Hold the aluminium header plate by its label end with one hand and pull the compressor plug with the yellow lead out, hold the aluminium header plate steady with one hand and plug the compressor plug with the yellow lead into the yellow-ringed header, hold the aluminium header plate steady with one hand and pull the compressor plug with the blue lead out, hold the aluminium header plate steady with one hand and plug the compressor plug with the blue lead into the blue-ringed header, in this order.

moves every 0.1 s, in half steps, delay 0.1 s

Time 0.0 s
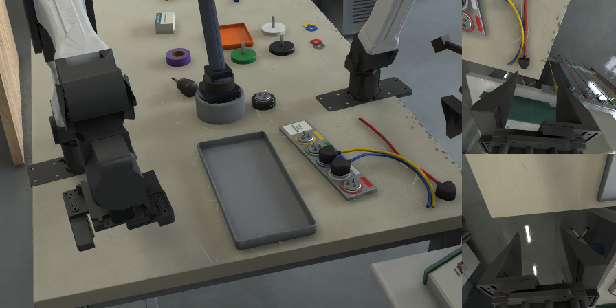C535 R454659436500600502594499535075 L592660488499600500594500535075

hold
R516500512499492498500 L486500509497500497500
R540502530497480495494 L462502524491500496500
R566504550494468490500 L434504544483498492500
R591502566493456488496 L412502560478498491500
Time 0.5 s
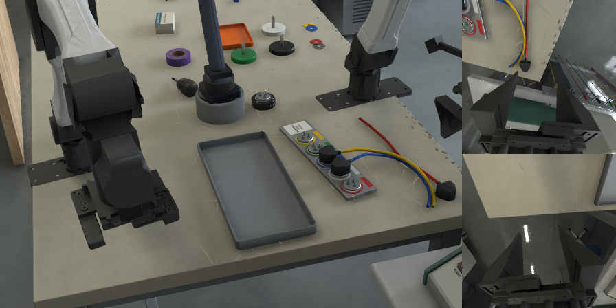C535 R457660438501600501591499541069 L588661490500600498594500535075

R604502575491450486500 L401506565474498490500
R611504579491448486496 L396512566474496490500
R611506579493448486500 L396516568476496488500
R611506579493448486496 L397516571476496488500
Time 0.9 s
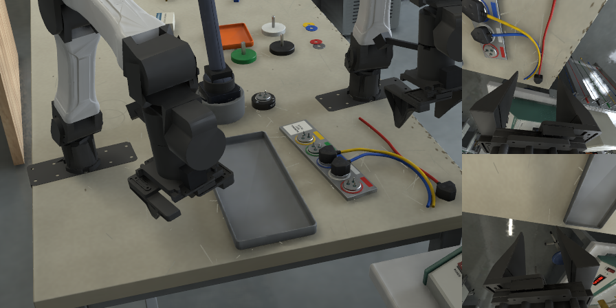C535 R475661450509600498576495565061 L571662500506598483593501536075

R611510577493448486500 L397514571476496488500
R612512575493446486496 L400512569476496490500
R612512575493446486500 L402512569476496490500
R611514577494446488496 L405514574476496490500
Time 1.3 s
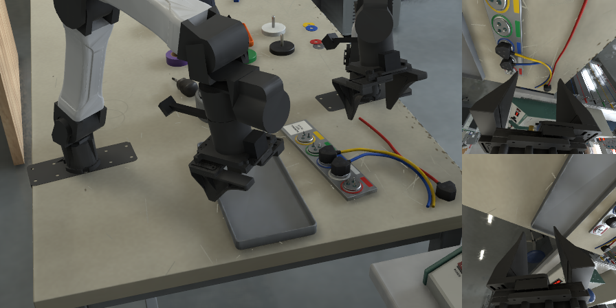C535 R495663462517598497553493585053 L553664512512595470593500538075

R611518579496448489500 L403514572476496488500
R612516582494448488496 L402512568476496488500
R612512582493448486500 L410510559478498489500
R614508582493446486497 L429512551482498488500
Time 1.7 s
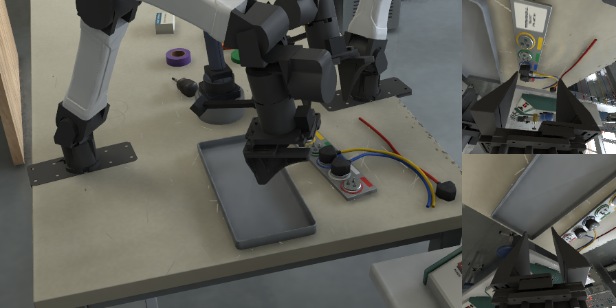C535 R512665476524597500525494597045 L534665523517589457592502540075

R614508582495446486500 L454510537488498489500
R614508582494446488500 L475502519
R606510576494452488500
R587508567496460491500
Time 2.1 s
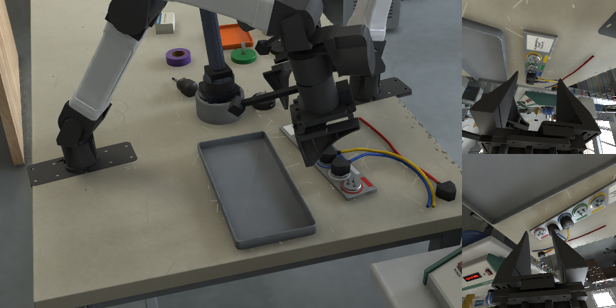C535 R533666490532595505491498600042 L527667529522585452592499540075

R559508549497472495500 L497496497498500500500
R532506530500482498497
hold
hold
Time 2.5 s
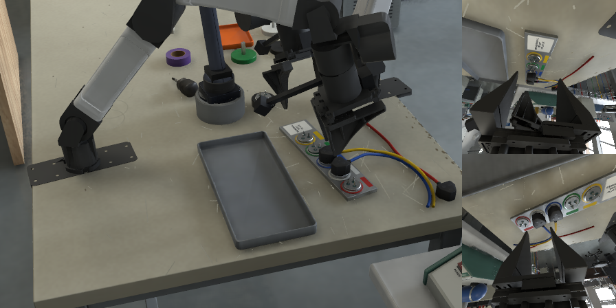C535 R540667496534594507479500598039 L527667530522585452592499540075

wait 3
R502504519499500498500 L501524496500498500500
R498504534495502495500 L505554495500496502500
R496512552494502492500 L506574493499496504500
R495512558494502490497 L508576494499496504500
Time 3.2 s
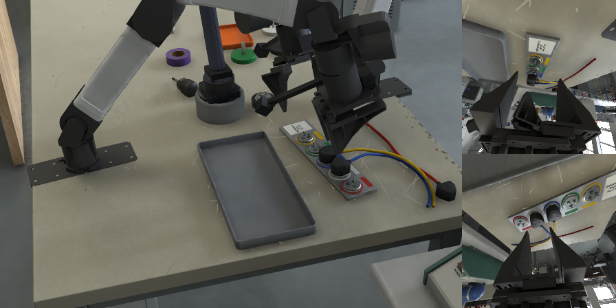C535 R541668499535594506480501598039 L527672529521585451591501541075

R499508547494500488500 L505562495
R501508529496500491497 L504548499
R501516515497500497500 L502536500
R499522506500502502500 L502528500
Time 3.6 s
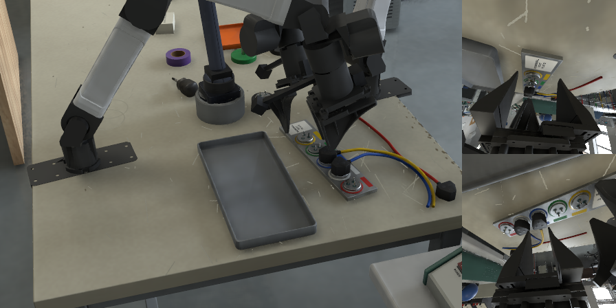C535 R540671506538593504480504598034 L527680528520585451590503543075

R497516503 L502522500
R499514504 L502518500
R498514501500500502500
hold
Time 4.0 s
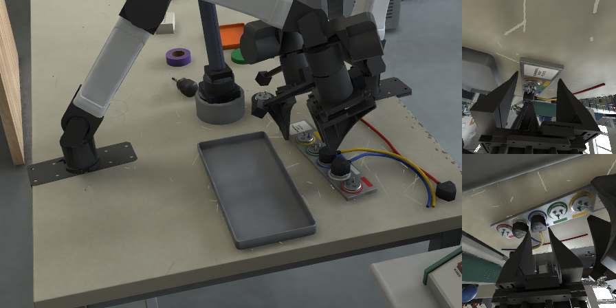C535 R540673507538592503480504598034 L527684528520585451590503543075

hold
L503506503502502499460
L503506503502502499460
L503506503502500500460
hold
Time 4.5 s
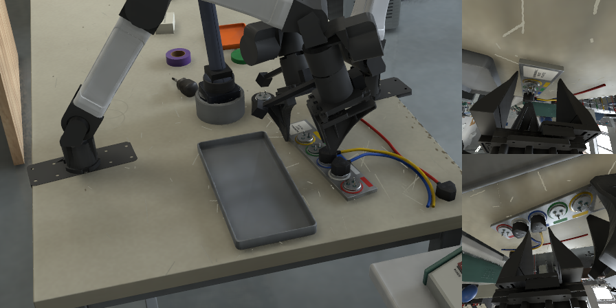C535 R541673506538592503480505598034 L527684528520585451591503542075

hold
L501504502502500500460
L505504503502500499490
L505504503502500499490
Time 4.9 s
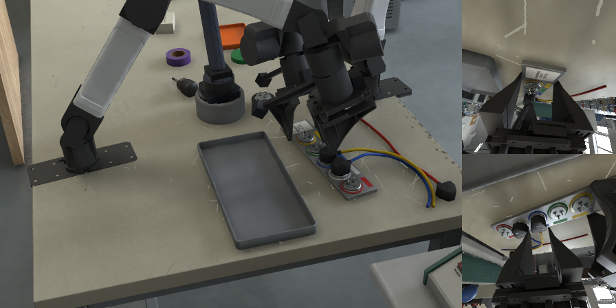C535 R540673506538592503480505598034 L527684527520585451590504542060

L505504503502500499490
L505506503
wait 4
R498520501500502502500 L508510508505500497500
R498528501 L512514511507500496500
R498540501 L514518518509502496500
R498546500500504502466 L515520522512502494500
R496542499 L515520522512500494500
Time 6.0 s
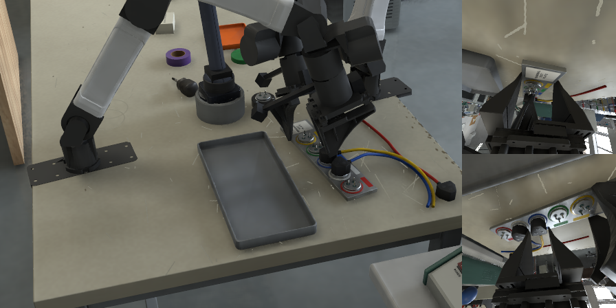C535 R540676507538592503481505598034 L527684528519585451591504542060

R496534501499502504500 L516518520
L519524525514500493500
L523530532516500491500
L526534537521500490500
L530538540521500489500
L529538542
L529538542521500489500
L532538540
hold
R500524502499500498500 L531540542523500489500
R522468503496498466500 L537546552528500486500
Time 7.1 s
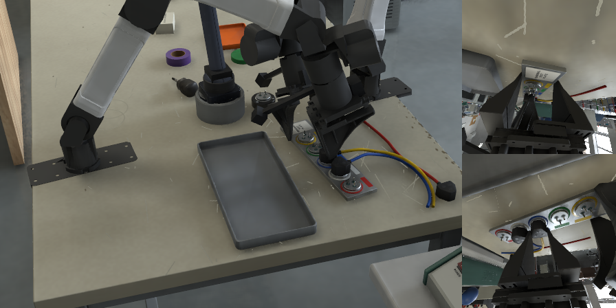C535 R541677506539592503482505598029 L527685528519585451591504542060

R542412506494496437500 L545554562533500483500
R540396511507494454500 L549558571537500482500
R535396516517494490500 L554562578539498480500
R525404514500498516500 L554562578541498481500
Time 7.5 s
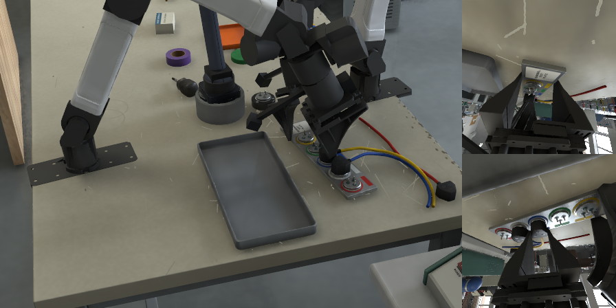C535 R541675506550587502482508598029 L527685528520585452591503542060

R518416510476504523500
R530408503459506484500
R545396500460502441500
R557390503491494416500 L552558576
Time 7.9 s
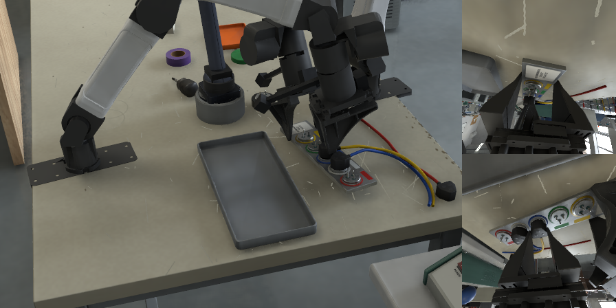C535 R540674507532594493482513597029 L527686529520585452591502542060

R562386508522488413500
R554398517540486450500
R540412522541490493500
R527418515510498519500
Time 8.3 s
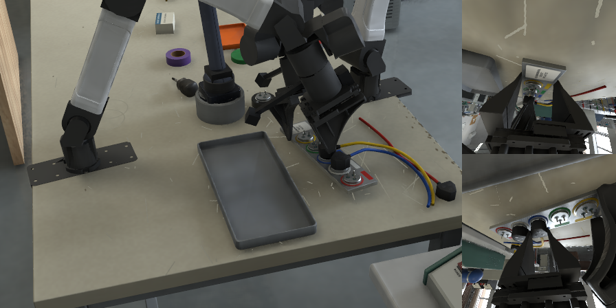C535 R541673507551586498483512598029 L527686529520586452591502542060

R520420511479504522500
R530410505460506485500
R545400500462502442500
R556392505491494416500
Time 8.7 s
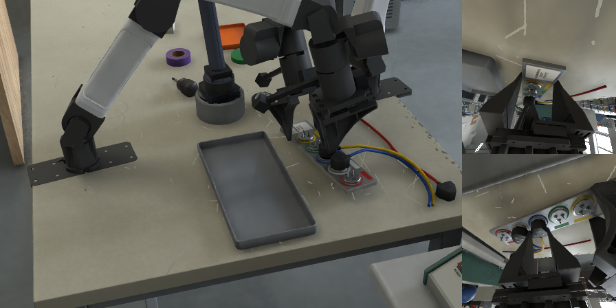C535 R540673507533594493482514597029 L527686529520586452591502542060

R564388509522486413500
R556400517540486450500
R542412522541490493500
R529418515512498519500
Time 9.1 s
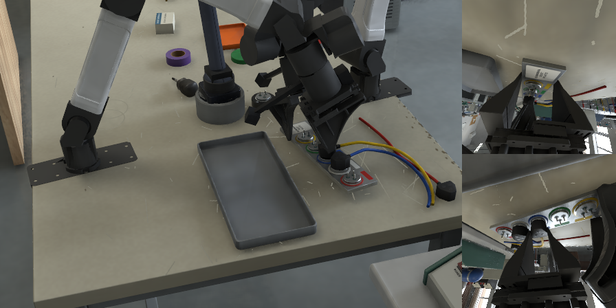C535 R540673507550587500482510598029 L527686529520586452591502542060

R521420509480504522500
R530410505460506485500
R543398500460502441500
R554390504491494416500
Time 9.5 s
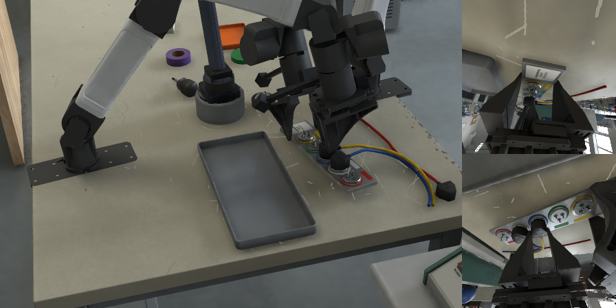C535 R541673507532594493482513597029 L527686529520586452591502542060

R562388508522486413500
R554400517542486450500
R541414520541490493500
R527420515512498519500
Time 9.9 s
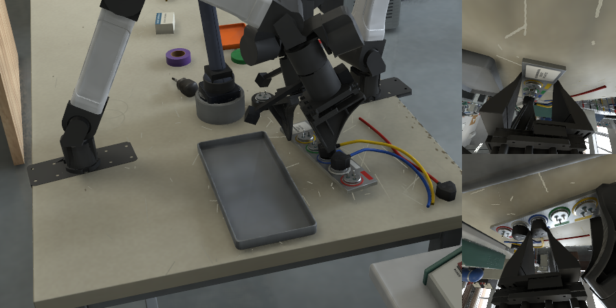C535 R540672507551586498483513598029 L527686529520586452591502542060

R521422509479504522500
R530414505460506485500
R545410502460502443500
R545438502492494428500 L552558576539498482500
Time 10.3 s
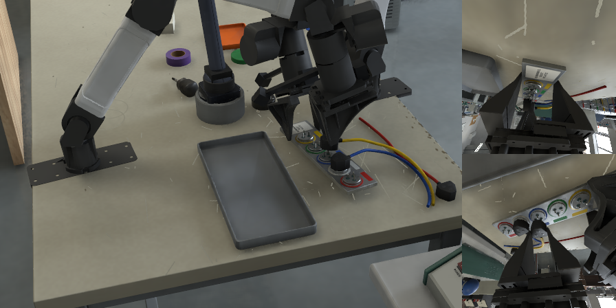C535 R542667507538592493482515597029 L527686529520586453591502542060

R527468506524486440500
R499500512543484490500
R475518509541490536500
R463520500509502560500
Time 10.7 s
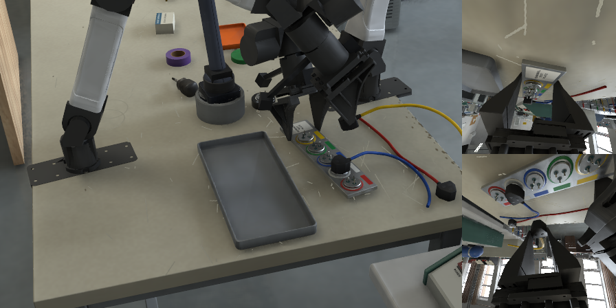C535 R548660508565576500483515597029 L527686529520586452591502542060

R471516491479510557500 L549554573
R489516487475510521500 L539544554530498486500
R507518496487502485500 L528534537521498490500
R512516503498498475500 L529532535521500490500
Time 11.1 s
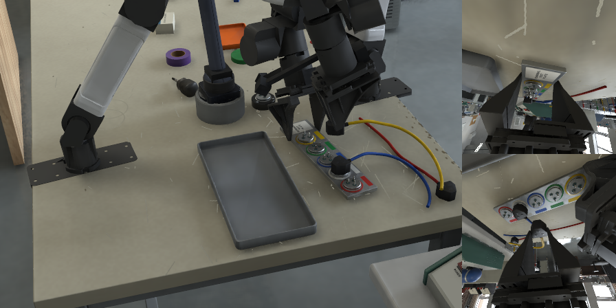C535 R543662507542591497482512598029 L527685528520586452591502542060

L530534538521500489500
L530536538
hold
hold
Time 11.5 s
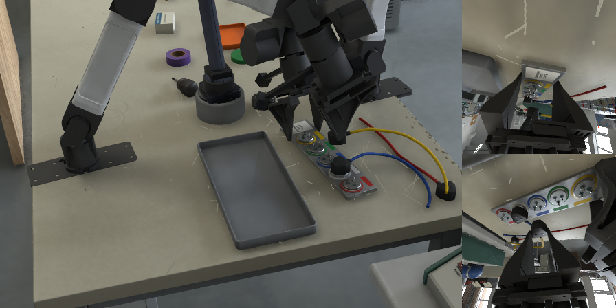C535 R544666507549587496483514598029 L527685528519585452591504542060

hold
hold
R499492496505500495500 L525530535521500490500
R496498491511500496500 L519526531518500494500
R496496493517500498500 L515520524515502495500
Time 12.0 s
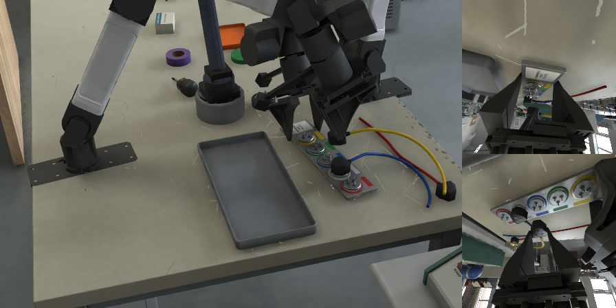C535 R544667507549587497483513598029 L527685528519586452591504542060

R500490490517500496500 L510514517511502496500
L506506508507500497500
L502500499500500500516
L503496497
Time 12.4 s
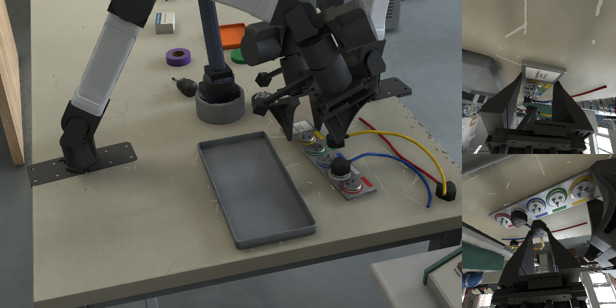C535 R543668506549587504483505598029 L527685527519585452591504542060

L503496497500500500500
L501496496
L499490498
L497462497499500504500
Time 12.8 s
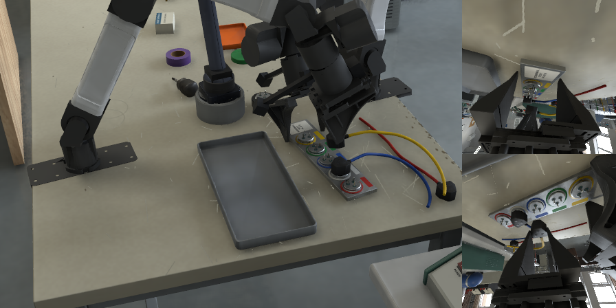C535 R543668506549587504483505598029 L527684527520585452590503542075

L493430496497504503494
L488420499495520497500
L489434504495538485490
L497466512497556469500
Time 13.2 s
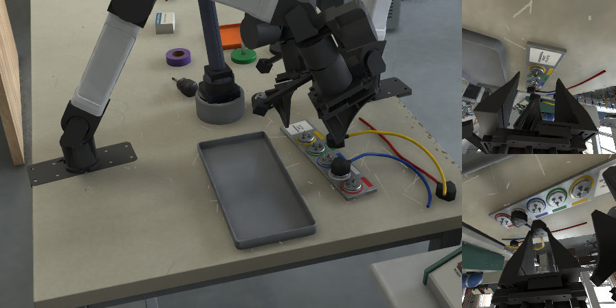C535 R543668506549587504483505598029 L526675527517584449593503537061

L501490513499566461492
L498498508501572461500
L492498500502574466492
L484488488502574472500
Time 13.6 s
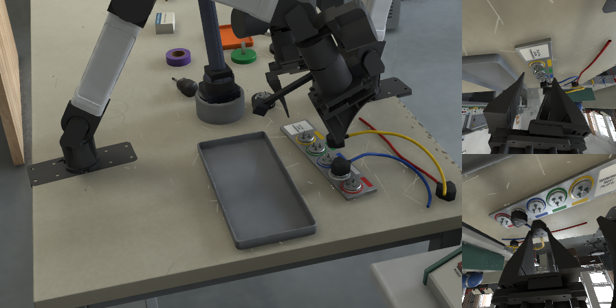C535 R543668506549587504483505598029 L525672529512581443598481494045

L480482479501574478492
L481484483503576478500
R501488502501498496500 L483490492503578476492
R494488515501488494500 L486496497502578474500
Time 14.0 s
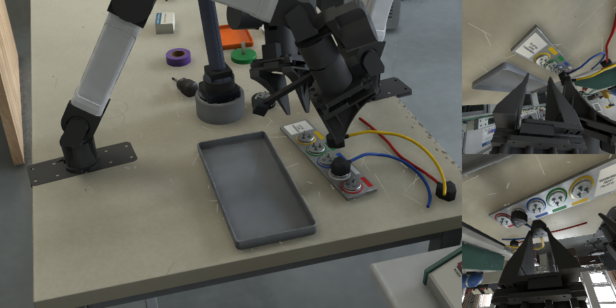C535 R543668506549587504483505598029 L523670526499582442582468453029

R487488530500474492500 L489500502500578473492
R474488541499460496500 L489502510496578474500
R468488550495450503500 L489502514492578473492
R469494554494446509500 L491504521486576472500
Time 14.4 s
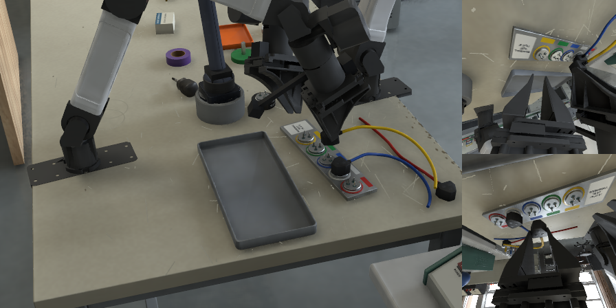C535 R540668511548587513465506593029 L521670527486582444546456423013

R469500552493446513500 L493506523483576469494
R470496550491446512500 L495510530481576467500
R475494547491448512500 L497516530480574464495
R482506543491462512500 L504532526477564466500
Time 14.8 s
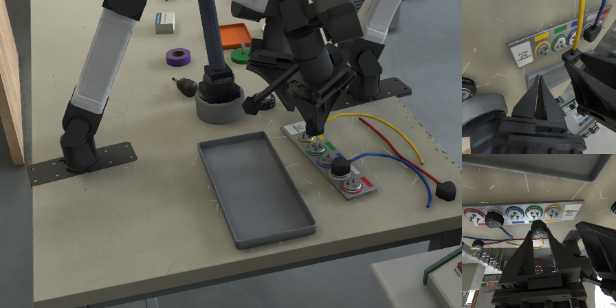C535 R535668518536591520441506580029 L520671531478580445506444417000

R489522537491478512500 L508546518479550468500
R491534529493490511500 L510548511485530478500
R493536521 L505540503
R495528513 L502532499
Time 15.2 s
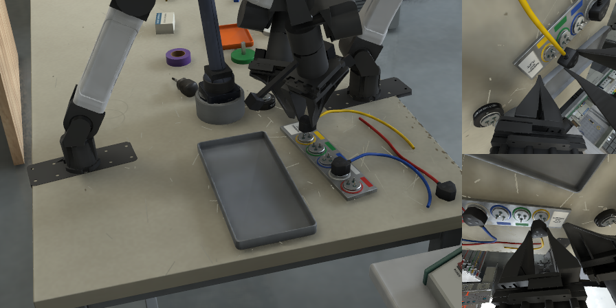C535 R532671524528594520431505572029 L521678534476578443475438426000

R496526507 L502524499
L502520499
R497514503499500504500 L504518499
hold
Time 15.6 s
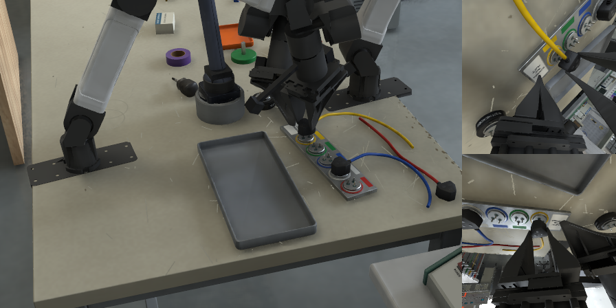C535 R532673525528594520430505571029 L521682534475578443474438426000

hold
L504508499499502498500
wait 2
R503492503500500500500 L507512504501502496500
R506478501499500496500 L510516509505502495500
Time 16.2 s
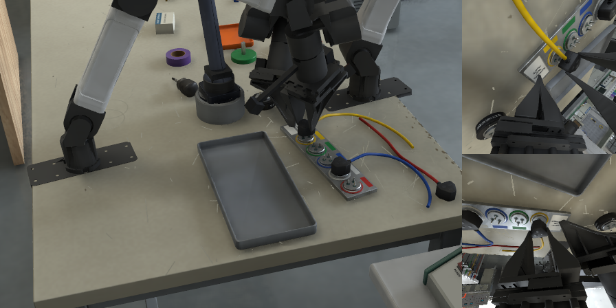C535 R532673525527594520430505571029 L521682534475578442474437427000

R506476501 L513524513508502494500
R505482503 L518530519512502491500
R503496507500500498500 L522534520515502489500
R502508511502500500500 L524536522
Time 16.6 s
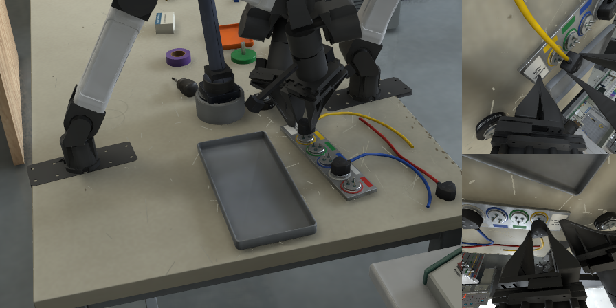C535 R532672525527594520430505571029 L521682535475578442474437427000

R502512511501500502500 L524536522515504489500
R502516511
R500518508
R501518506
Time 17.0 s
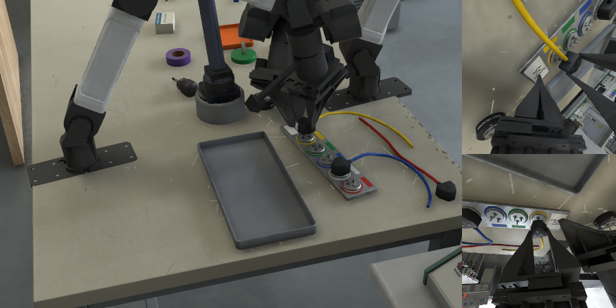C535 R532673526527594520430505571029 L521683535475578442474437427000

hold
R499520506
R499520506
R497522505
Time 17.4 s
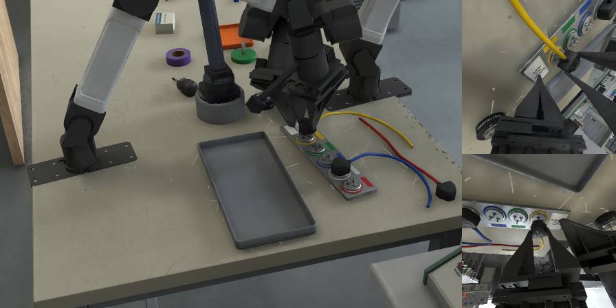C535 R533674526528594520430505571029 L521683535475578442474437427000

R493522503499500504500
R489528502499500506500
R487530501500500508500
R487532501
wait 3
R496502499500500502500
R504478499501500496500
R506472501
R507474506
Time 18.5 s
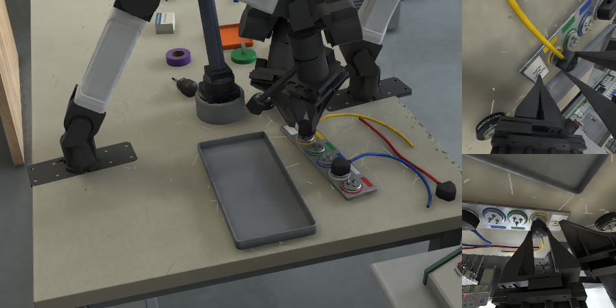C535 R532674525527594520430505572029 L521683535475578442474437427000

R506488508501498496500
R504506507500498500500
R503510507
R503512507
hold
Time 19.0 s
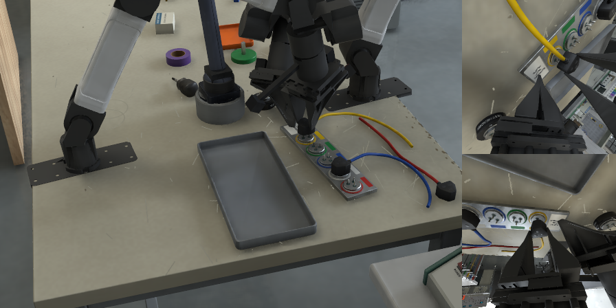C535 R532673526527594520430505571029 L521683535475578442474437427000

R499516506
R497518505
R497518505
R497516503500498502500
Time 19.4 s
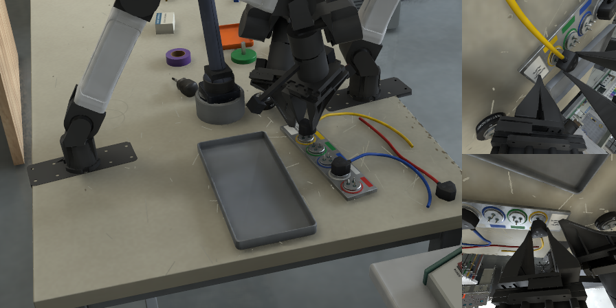C535 R532674526527594520430505571029 L521683535475578442474437427000

R497518503
R493522503499498504500
R492526498499500506500
R490528498498500508500
R490528500
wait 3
R496526501499500506500
R501524502500500502510
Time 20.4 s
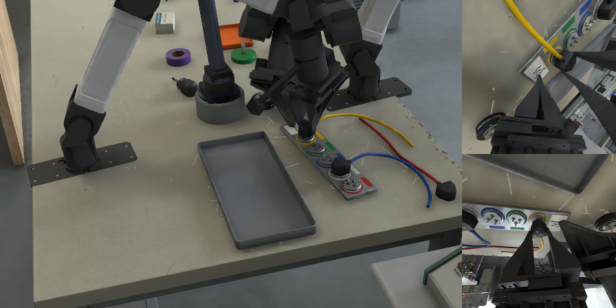C535 R532675526527594521430505571029 L521683535475578442474437427000

R501522502500500502504
hold
hold
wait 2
R500528502
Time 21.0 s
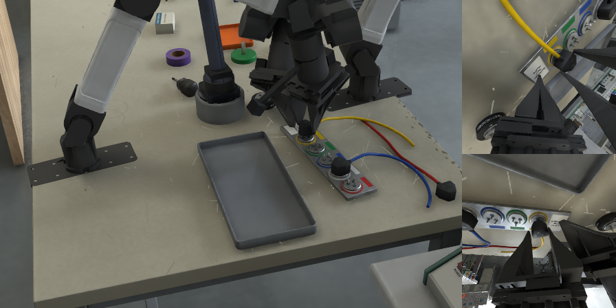C535 R533675526528594521430505571033 L521683535475578442474437427000

R501532502
R501530502
hold
hold
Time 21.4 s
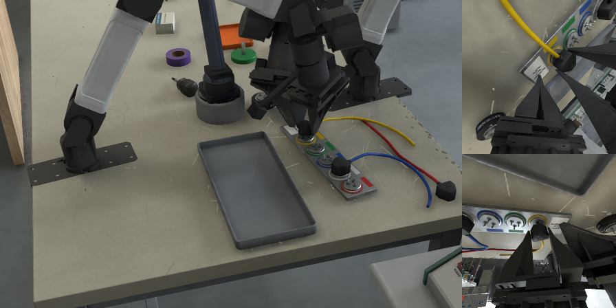C535 R533677527527594521430504571033 L521683535475578442474437427000

R502516500498500501467
hold
hold
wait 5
R491516496502500500500
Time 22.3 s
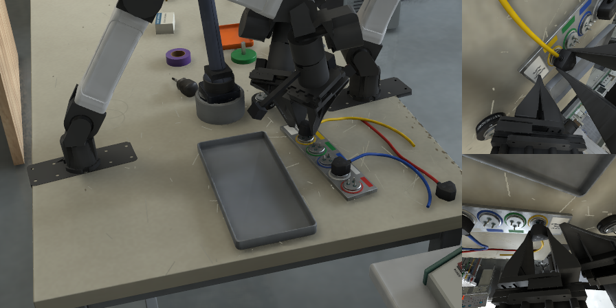C535 R533677527527594521430504571029 L521683535475578442474437427000

R483518492507498497500
R479518493510498494500
R477518493512498494500
R477520493512498494500
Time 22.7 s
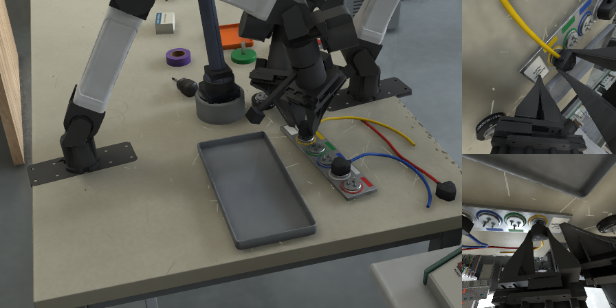C535 R533677526532591525429506571029 L521683535475578442474437427000

R475520492509498496500
hold
hold
R475522492
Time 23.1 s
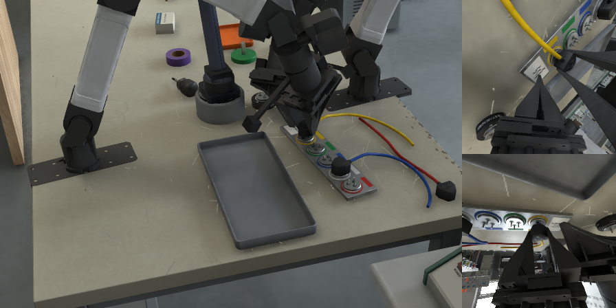C535 R533677526538587530429507570029 L521683535475578442474437427000

R475522492500500510500
hold
hold
R433574488497502532500
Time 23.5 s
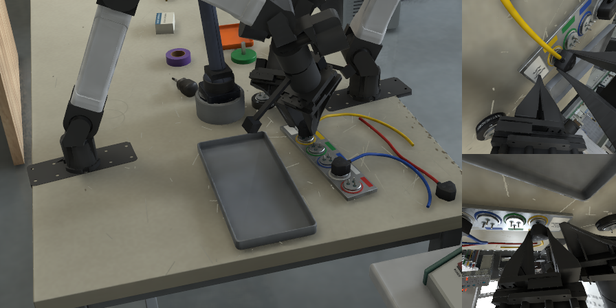C535 R533677526538587531429507570029 L521683535475578442474437427000

R391620485494504554500
R359644479490504570500
R335658476488506579500
R325664474487506583500
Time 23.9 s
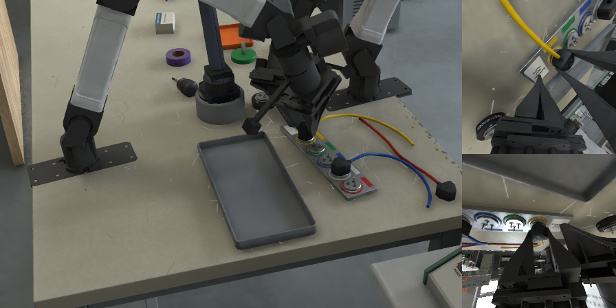C535 R531678526537588531429506570029 L521683535475578442474437427000

R324662471486506585500
R318666470485506589500
R314668469485506591500
R310664468485506591500
R304666467484506595500
R301668466484506597500
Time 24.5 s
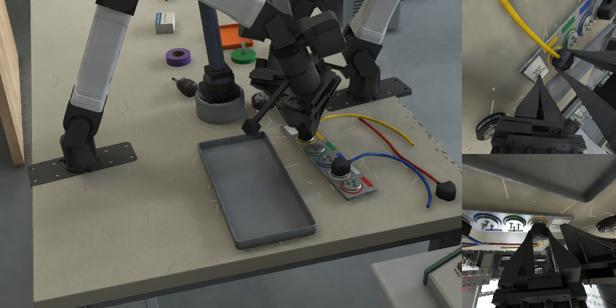C535 R531680527536588531429504570029 L521683535475578442474437427000

R294670466483506599500
R290672466481506600500
R299660465482506596500
R357624471486506571500
